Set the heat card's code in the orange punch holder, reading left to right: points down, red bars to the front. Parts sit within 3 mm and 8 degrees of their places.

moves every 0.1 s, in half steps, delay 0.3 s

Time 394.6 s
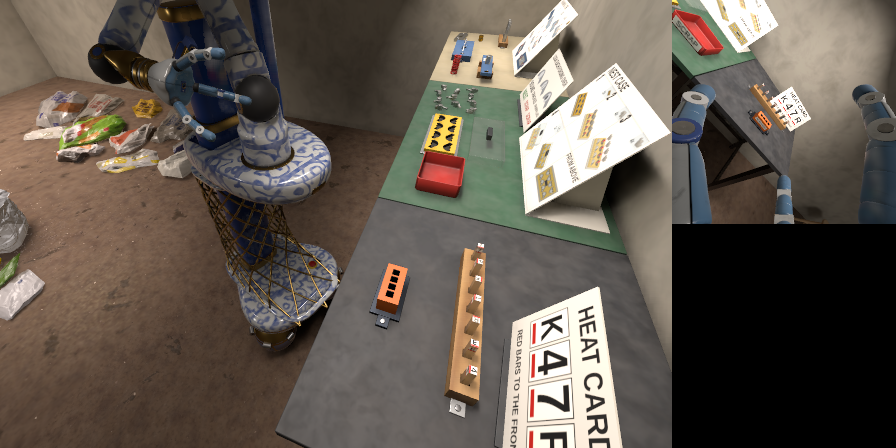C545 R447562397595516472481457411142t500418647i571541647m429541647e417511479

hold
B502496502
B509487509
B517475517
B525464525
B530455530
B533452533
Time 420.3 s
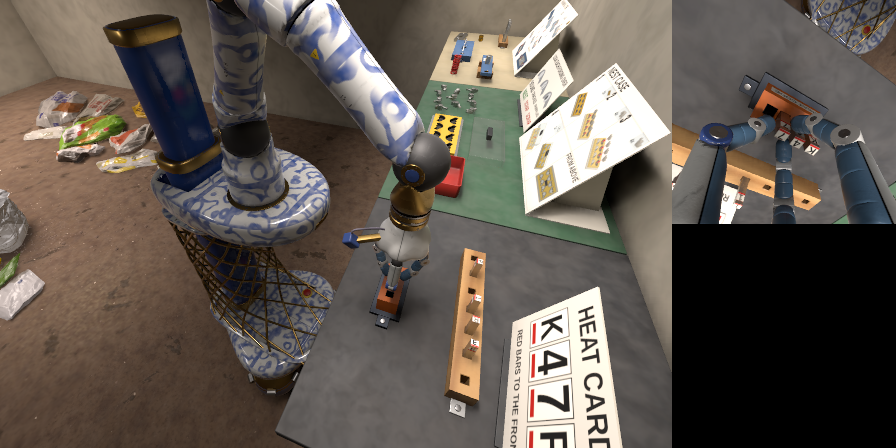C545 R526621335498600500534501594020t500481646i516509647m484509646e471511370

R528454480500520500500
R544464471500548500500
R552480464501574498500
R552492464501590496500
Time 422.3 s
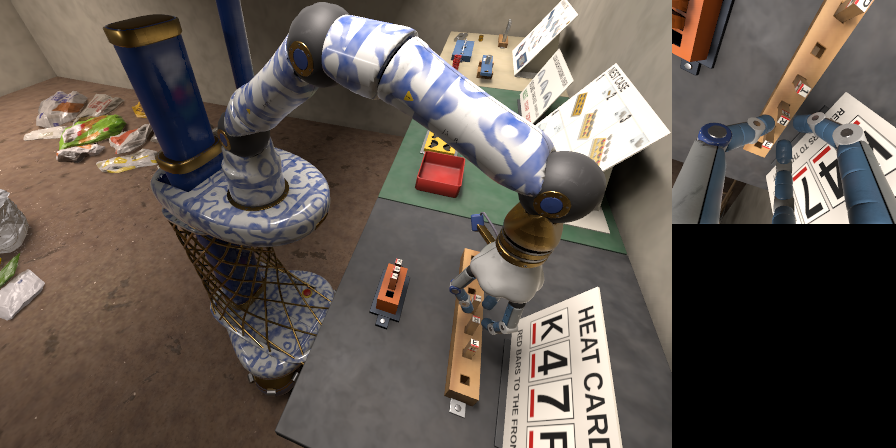C545 R558615313500600500594500465023t500480646i517510647m483510647e496531361

R499524498
R500526500
R500524500t500502500i497499500m502499500
R500520500t500504500i496498500m504498500
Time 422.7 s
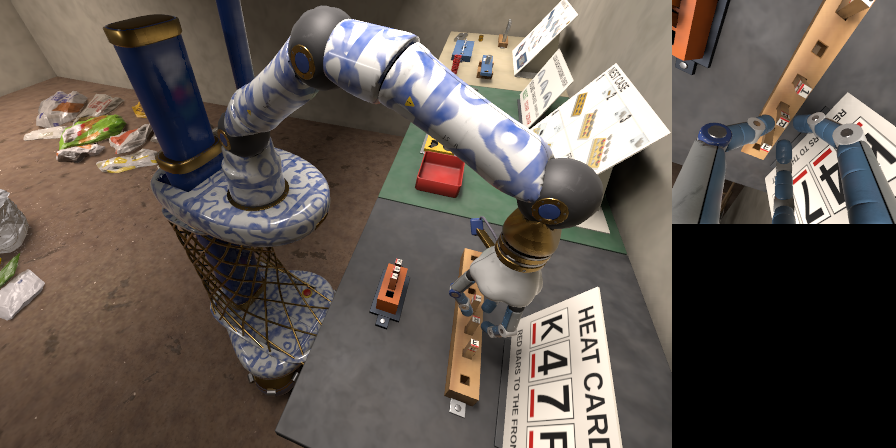C545 R558618313500600500594500465023t500480646i517510647m483510647e497532361

R500512500t500504500i496498500
Rt500504500i496497500m504497500
Rt500504500i495497500m504497500
R500500500t500504500m504497500
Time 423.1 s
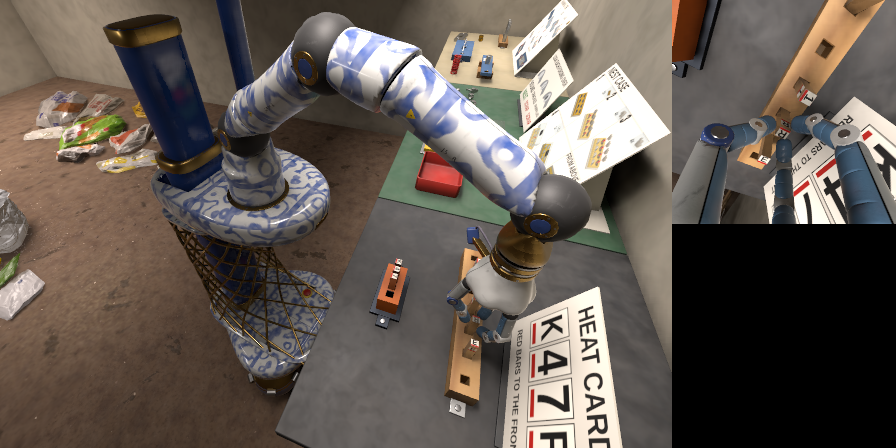C545 R558622313500600500594500465017t500484646i514508647m486508647e497533360

Rt500501500i498499499m502499499
Rt500504498i494496496m506497496
Rt500507496i490494494m510495494
R500494500i490494494
R500480500
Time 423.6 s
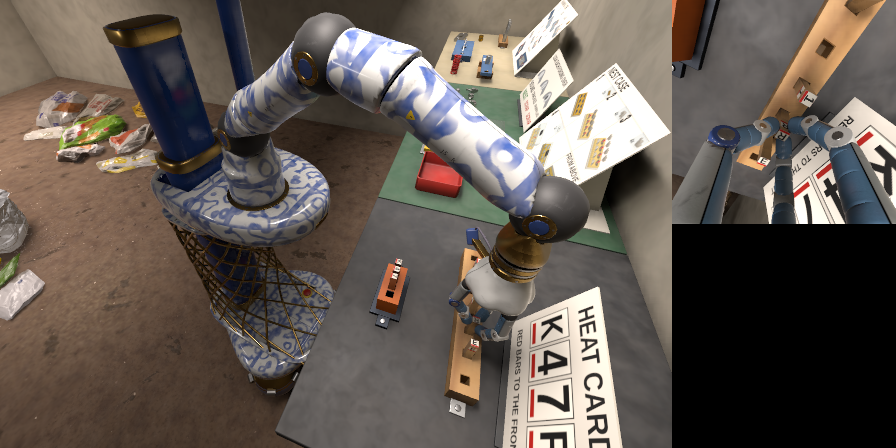C545 R558623313500600500594500465012t500486647i512507647m488507647e497533360

R496456501500498500500
R491432505500494500500
R475422513500476500500
R453428524500446500500
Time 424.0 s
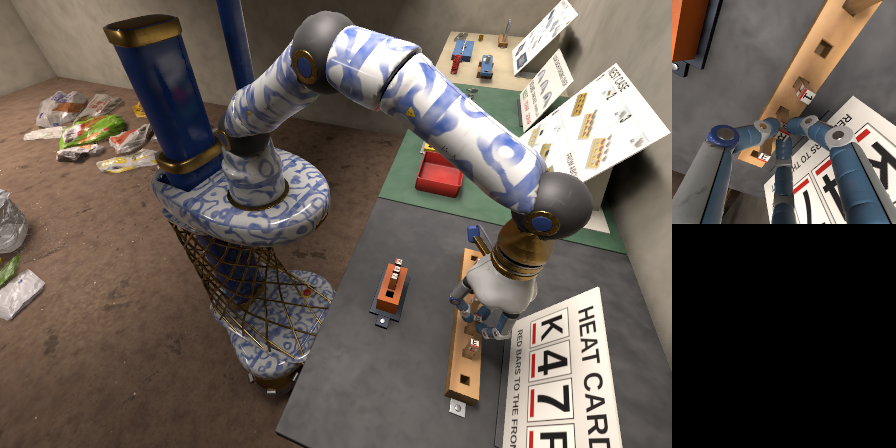C545 R558620313500600500594500465010t500487646i511506646m488506646e497533360

R440446530500420500500e434444517
R440464530499404502500e435452514
R446480528499400502500
R449488527501398502500
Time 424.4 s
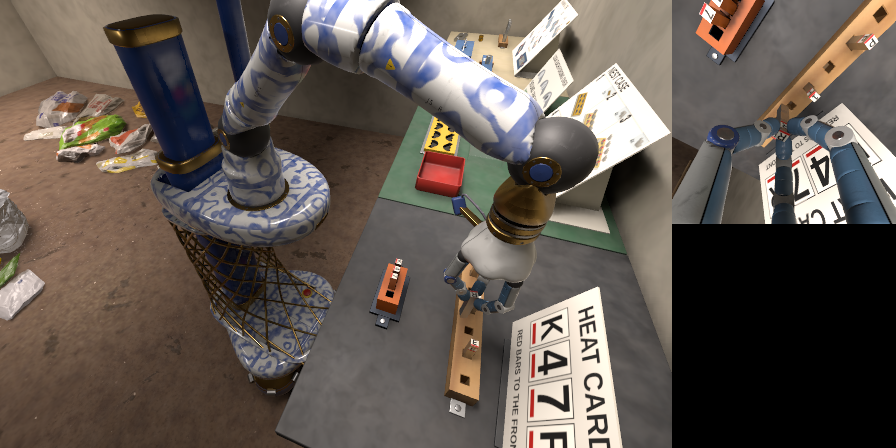C545 R551605316501600500600499491010t500487646i511506646m488506646e490524364

R444494528501400502500
R436500533501402502500
R433512534499416502500
R435530533499440502500
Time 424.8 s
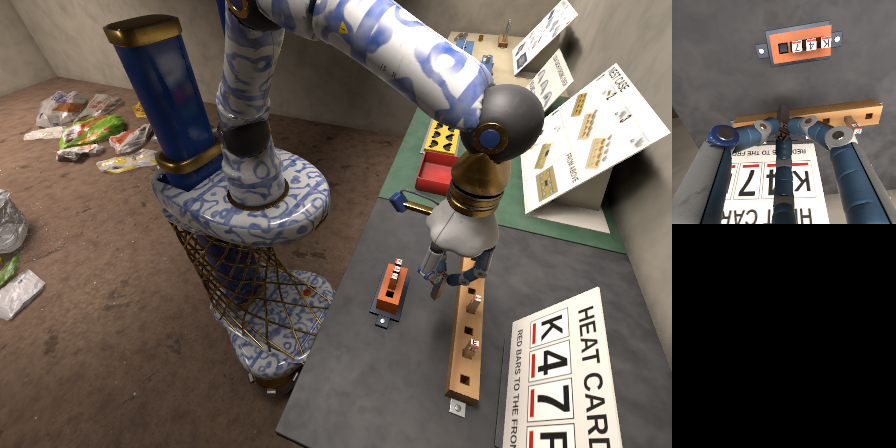C545 R540601322501600500580500560010t500487646i511506646m488506646e478515367

R449540525501466502500
R473536514502486501500
R491524505
R498512501
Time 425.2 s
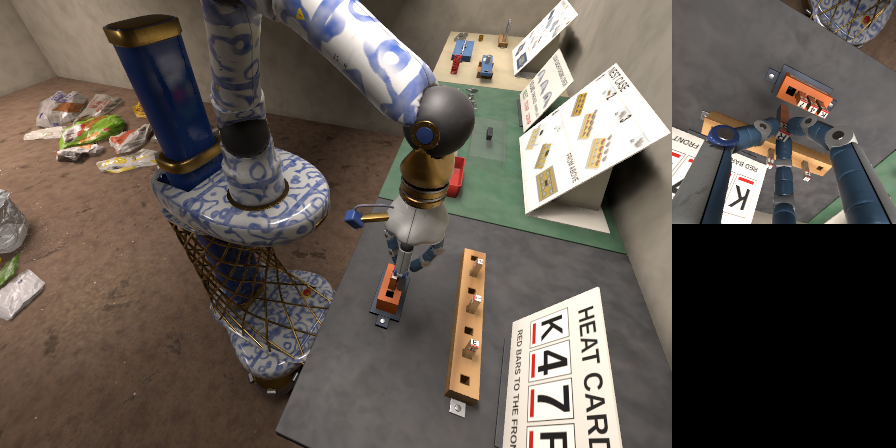C545 R526606329500600499539501592010t500487646i511506646m488506646e468509373

hold
hold
R501506502500498500500
R502514506500496500500
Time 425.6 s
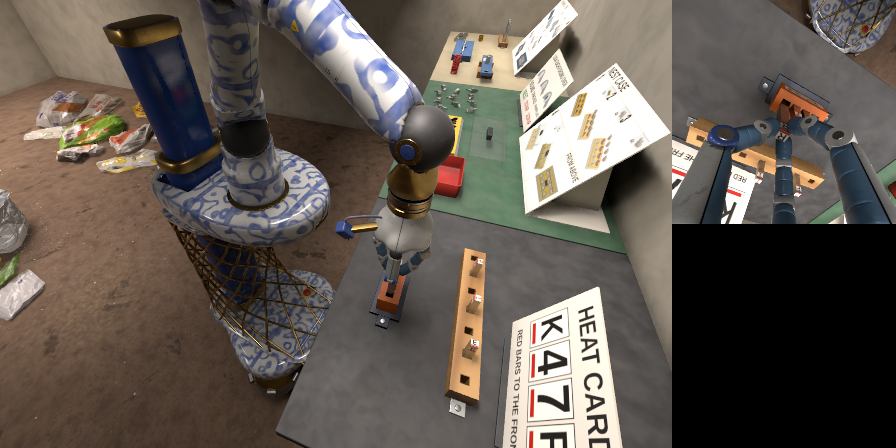C545 R524610330500600500536500593010t500487646i511506646m488506646e467509373

R502518506
R501520502
R500528500
R500532500i490496495m509495495
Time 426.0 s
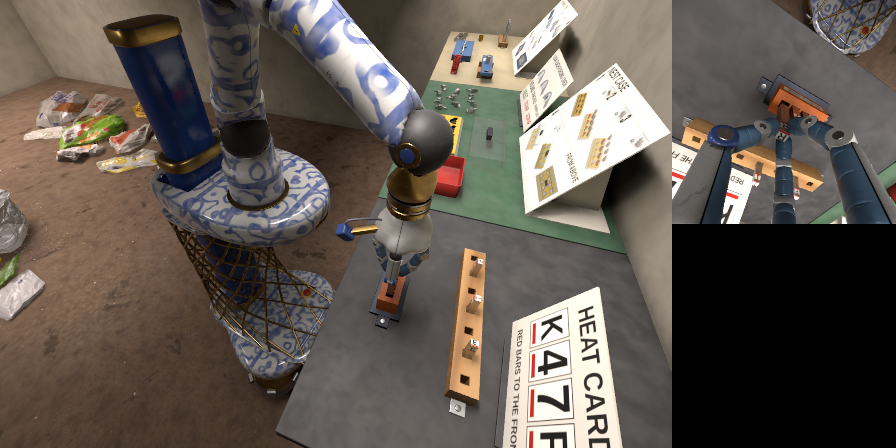C545 R524612331500600500534500594010t500487646i511506646m488506646e467509372

R500530500
R500526500t500505497i493497496m507496496
R500520500t500502499i498498499m502499499
R500512500t500499500i501500500m500501500
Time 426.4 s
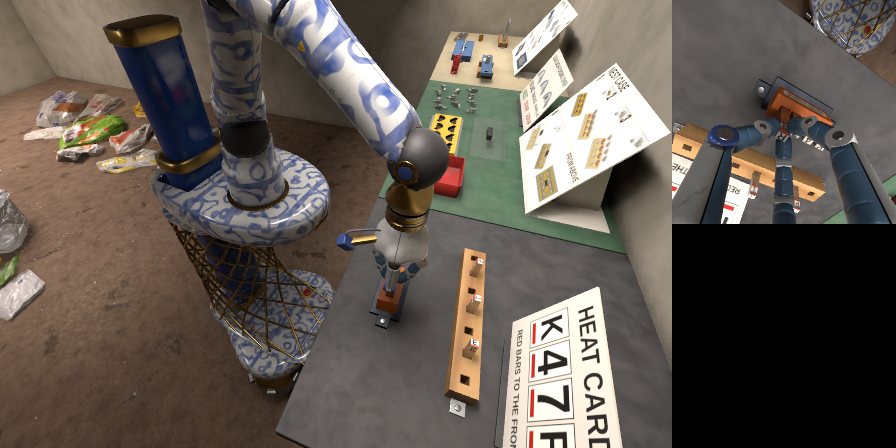C545 R524619331500600501534500594010t500487646i511506646m488506646e469511369

Rt500499500i501500500m499501500
Rt500498500i502501500m498501500
Rt500497500i502501500m498501500
Rt500496500i505503500m496502500
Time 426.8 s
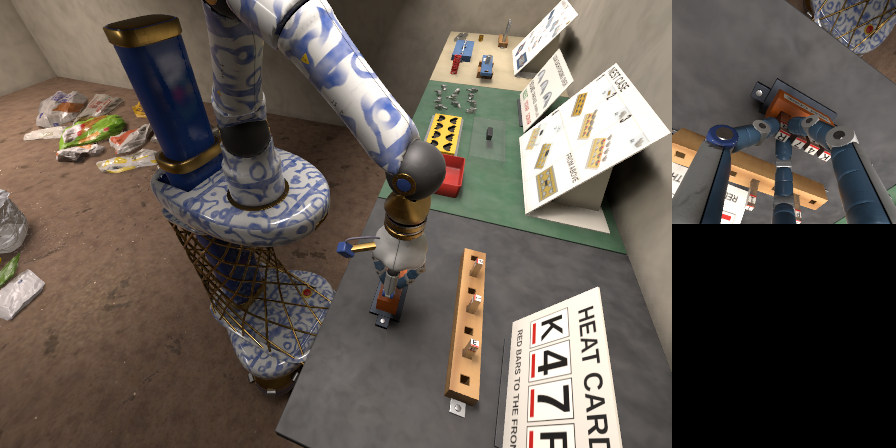C545 R524621331500600500534500594013t500486646i512507647m487507647e469512368

Ri504503500
Rt500498500
R500498500i501501500m499501500
R500490500
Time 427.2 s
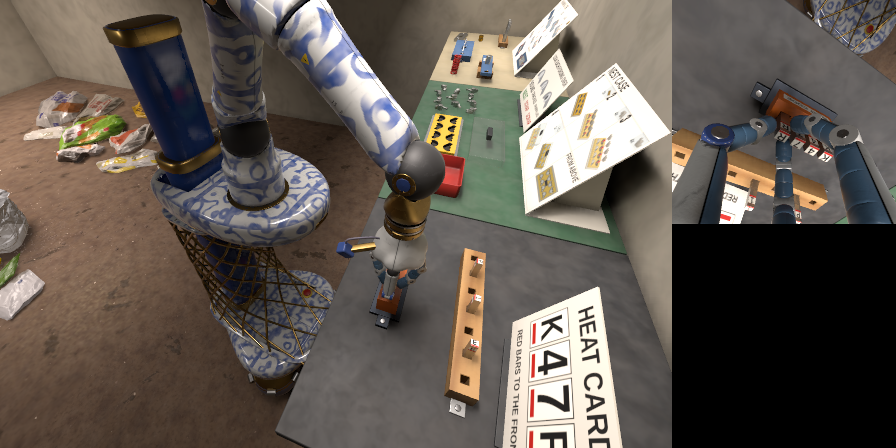C545 R524622331500600500534500594020t500482646i516508647m485509647e470512368

R500478500499500498500t500497500i502501500m497502500
R498458501497500497500t500491500i507504500m493504500
R495440504493500491500t500486500i512507500m488507500
R490432509484500480500t500484500i514508500m486508500
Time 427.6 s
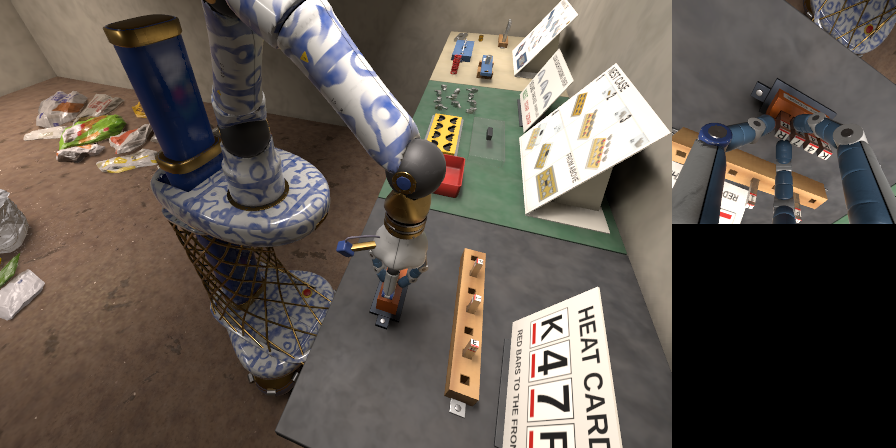C545 R524619331500600500534500594024t500480646i518510647m482510647e469511369

R485432515475500470500
R480436518467500464500
R481444520467500464500
R478448519472500468500
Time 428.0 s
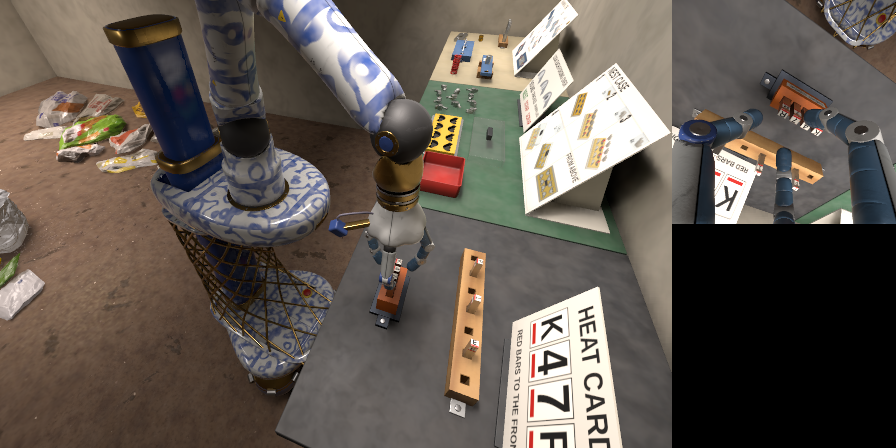C545 R523606332514598489535506594056t500463646i531518647m469518647e460503384

R476450519479500477500
R481462514488500487500
R488474510494498493500
R497488503
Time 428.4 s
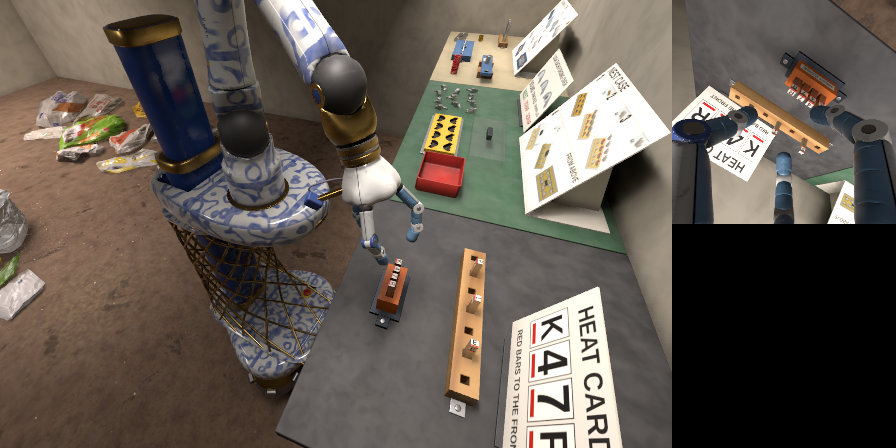C545 R520596335534590471537516591061t500461646i533519647m467519647e454500404

hold
hold
R500500500
hold
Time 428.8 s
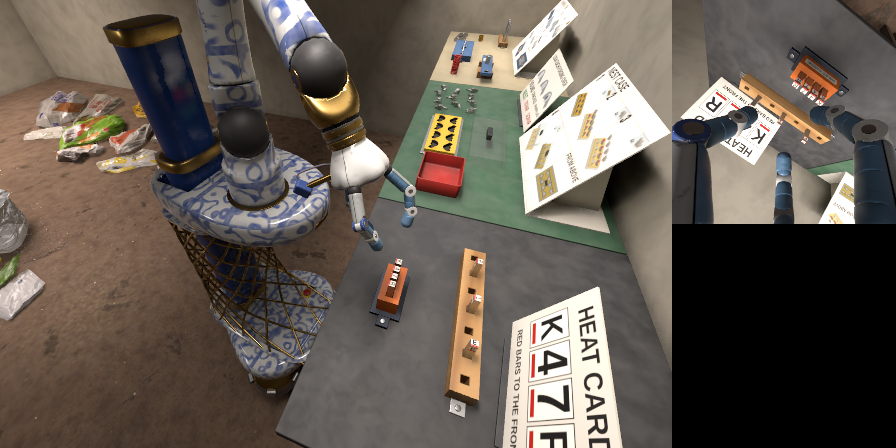C545 R518591337538587467537518591061t500461646i533519647m467519647e450500415

hold
hold
hold
hold
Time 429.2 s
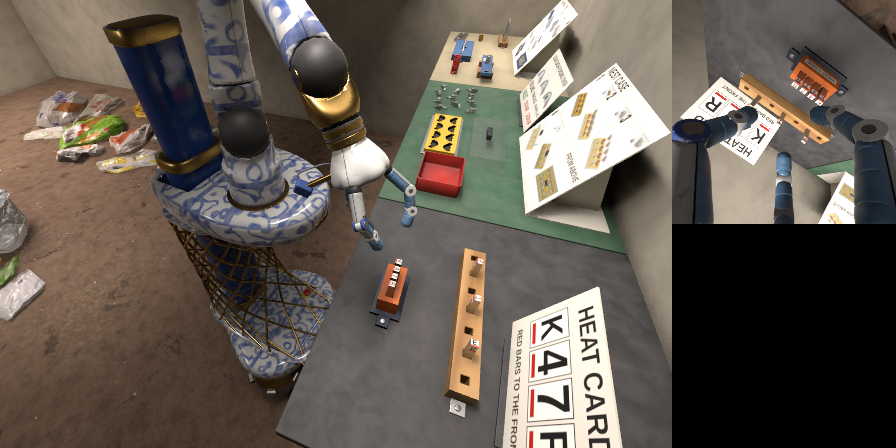C545 R518591337538587468537518591061t500461646i533519647m467519647e450500415

hold
hold
hold
hold
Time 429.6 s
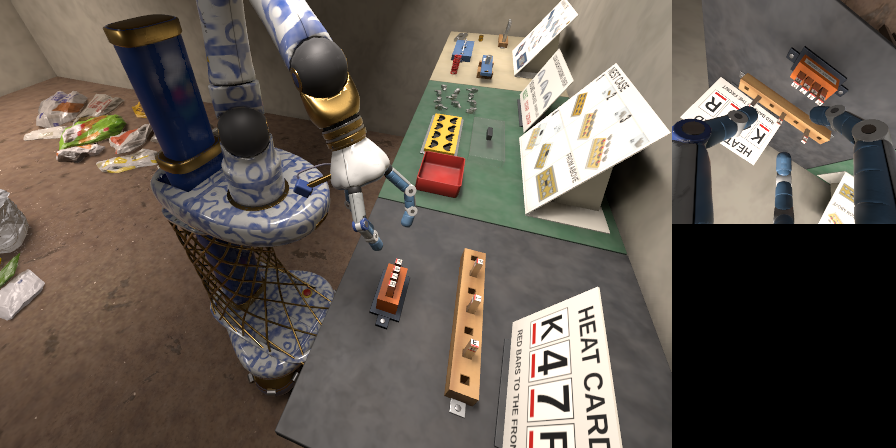C545 R518592337538587468537518591061t500461646i533519647m467519647e450500415

done
